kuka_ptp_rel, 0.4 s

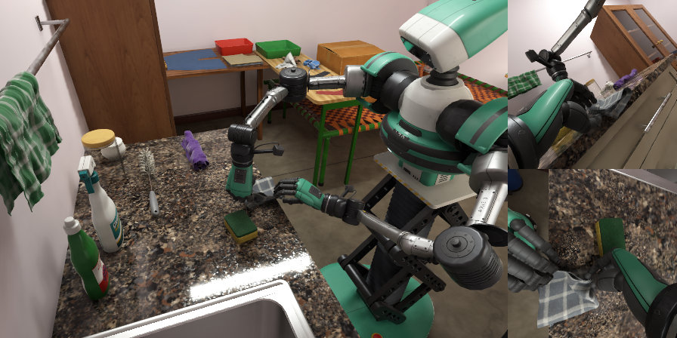R joints 92 26 -95 73 90 -79 -9, 533 -112 182, -30 -44 -85, 48 70 -53, 0, tips 13 58 119, 22 52 126, 5 39 121, -13 47 121, -28 49 109. L joints 68 37 -109 115 -58 -48 120, 430 -93 170, 58 -58 -57, -41 40 -82, 28, tips 15 -26 125, 21 -68 125, 4 -68 125, -13 -68 121, -28 -71 109. Torso joints 294. Base. Camera 772 635 826, -26 -78 -57, -95 33 -1

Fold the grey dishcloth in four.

R: PTP_REL {A1 -0.12, A2 -0.02, A3 -0.05, A4 -0.09, A5 -0.02, A6 0.11, A7 -0.06}
L: PTP_REL {A1 0.55, A2 -1.40, A3 -0.96, A4 -1.75, A5 -0.26, A6 -0.48, A7 1.30}
L: GRIP(28.1)
SET_torso({t1 0.9})
